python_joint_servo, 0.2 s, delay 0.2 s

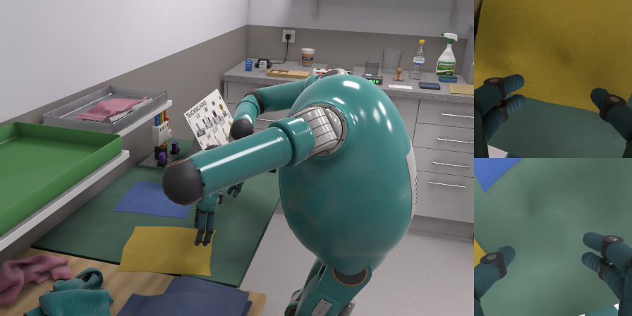R joints 76 39 -77 127 -123 93 31, 336 -56 72, 21 -2 -98, -30 -95 -4, 70, tips 0 -48 146, 12 39 147, -12 38 147. L joints 67 66 -75 138 -123 82 29, 328 191 65, 17 2 -98, 49 -87 7, 68, tips 0 48 146, 12 -37 147, -12 -37 147. Torso joints 469. Base. Camera -131 1350 776, 27 -89 -36, -95 -31 3
right.servo_j([1.321, 0.679, -1.348, 2.216, -2.150, 1.631, 0.533])
right.gripper.move(0.070)
right.move_thumb(0.000, -0.048, 0.146)
right.move_index(0.012, 0.039, 0.147)
right.move_middle(-0.012, 0.038, 0.147)
left.servo_j([1.169, 1.152, -1.317, 2.404, -2.154, 1.427, 0.513])
left.gripper.move(0.068)
left.move_thumb(0.000, 0.048, 0.146)
left.move_index(0.012, -0.037, 0.147)
left.move_middle(-0.012, -0.037, 0.147)
torso.move(0.469)
base.move(0.000, 0.000, 0.000)

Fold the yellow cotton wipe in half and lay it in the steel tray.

right.servo_j([1.346, 0.599, -1.273, 2.082, -2.074, 1.640, 0.609])
right.gripper.move(0.050)
right.move_thumb(0.000, -0.037, 0.146)
right.move_index(0.012, 0.030, 0.146)
right.move_middle(-0.012, 0.030, 0.146)
left.servo_j([1.168, 1.228, -1.249, 2.339, -2.026, 1.367, 0.612])
left.gripper.move(0.047)
left.move_thumb(0.000, 0.034, 0.145)
left.move_index(0.012, -0.029, 0.146)
left.move_middle(-0.012, -0.029, 0.146)
